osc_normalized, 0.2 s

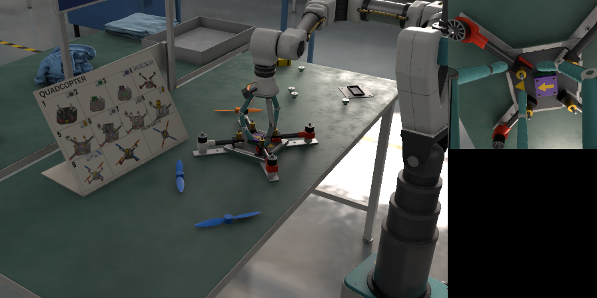R 404 220 68, 0 0 -100, 89 -47 0, 53, tips 0 -33 199, 28 16 199, -28 17 199. Base. Camera -512 1300 817, 62 -62 -49, -71 -71 0

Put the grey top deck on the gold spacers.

[0.004, -0.054, 0.130, 0.000, 0.000, 0.000, 0.26, 0.000, 0.000, 0.000, 0.000, 0.000, 0.000, 0.000, 0.000, 0.000, 0.000, 0.000, 0.000]
